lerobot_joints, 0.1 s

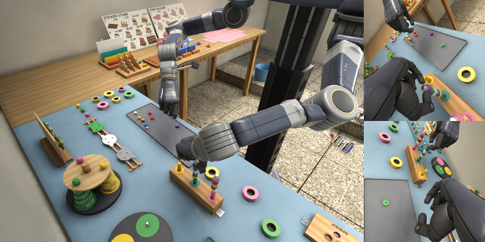R joints 64 68 -95 102 77 -52 -15, 472 -163 943, 2 2 -100, 63 78 3, 11, tips 17 28 106, 18 65 108, 7 43 74, -10 40 66, -21 39 60. L joints 11 72 -63 31 96 -90 -93, 586 68 942, -1 -2 -100, 33 94 -3, 9, tips 18 -29 106, 18 -62 108, 6 -44 64, -11 -43 56, -22 -41 51. Torso joints 631. Base. Camera 907 356 1444, -53 -58 -62, -74 67 0
{"right_j1.pos": 63.8, "right_j2.pos": 68.4, "right_j3.pos": -95.3, "right_j4.pos": 102.1, "right_j5.pos": 77.0, "right_j6.pos": -51.8, "right_j7.pos": -15.1, "right_grip.pos": 11, "right_thumb_x.pos": 17.3, "right_thumb_y.pos": 28.4, "right_thumb_z.pos": 106.5, "right_index_x.pos": 17.7, "right_index_y.pos": 65.4, "right_index_z.pos": 108.2, "right_middle_x.pos": 6.6, "right_middle_y.pos": 43.4, "right_middle_z.pos": 73.9, "right_ring_x.pos": -9.6, "right_ring_y.pos": 40.2, "right_ring_z.pos": 65.9, "right_little_x.pos": -21.0, "right_little_y.pos": 39.2, "right_little_z.pos": 59.6, "left_j1.pos": 10.7, "left_j2.pos": 71.8, "left_j3.pos": -62.8, "left_j4.pos": 31.5, "left_j5.pos": 96.2, "left_j6.pos": -89.5, "left_j7.pos": -93.1, "left_grip.pos": 10, "left_thumb_x.pos": 18.4, "left_thumb_y.pos": -28.9, "left_thumb_z.pos": 105.9, "left_index_x.pos": 17.8, "left_index_y.pos": -62.5, "left_index_z.pos": 107.7, "left_middle_x.pos": 6.5, "left_middle_y.pos": -44.2, "left_middle_z.pos": 63.8, "left_ring_x.pos": -10.5, "left_ring_y.pos": -42.5, "left_ring_z.pos": 56.4, "left_little_x.pos": -21.9, "left_little_y.pos": -41.5, "left_little_z.pos": 51.5, "t1.pos": 630.7, "forward.pos": 0.0, "left.pos": 0.0, "turn_left.pos": 0.0}

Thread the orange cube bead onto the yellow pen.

{"right_j1.pos": 63.7, "right_j2.pos": 68.5, "right_j3.pos": -95.2, "right_j4.pos": 102.3, "right_j5.pos": 77.0, "right_j6.pos": -51.9, "right_j7.pos": -14.9, "right_grip.pos": 11, "right_thumb_x.pos": 17.3, "right_thumb_y.pos": 28.6, "right_thumb_z.pos": 106.4, "right_index_x.pos": 17.7, "right_index_y.pos": 65.5, "right_index_z.pos": 108.1, "right_middle_x.pos": 6.6, "right_middle_y.pos": 43.4, "right_middle_z.pos": 74.0, "right_ring_x.pos": -9.6, "right_ring_y.pos": 40.3, "right_ring_z.pos": 65.7, "right_little_x.pos": -21.1, "right_little_y.pos": 39.0, "right_little_z.pos": 59.3, "left_j1.pos": 14.5, "left_j2.pos": 70.5, "left_j3.pos": -65.3, "left_j4.pos": 38.0, "left_j5.pos": 97.2, "left_j6.pos": -84.9, "left_j7.pos": -85.3, "left_grip.pos": 10, "left_thumb_x.pos": 17.4, "left_thumb_y.pos": -29.9, "left_thumb_z.pos": 105.9, "left_index_x.pos": 18.0, "left_index_y.pos": -64.4, "left_index_z.pos": 107.7, "left_middle_x.pos": 6.5, "left_middle_y.pos": -45.2, "left_middle_z.pos": 70.8, "left_ring_x.pos": -9.5, "left_ring_y.pos": -40.5, "left_ring_z.pos": 63.4, "left_little_x.pos": -20.9, "left_little_y.pos": -39.5, "left_little_z.pos": 57.5, "t1.pos": 629.8, "forward.pos": 0.0, "left.pos": -0.1, "turn_left.pos": 0.0}
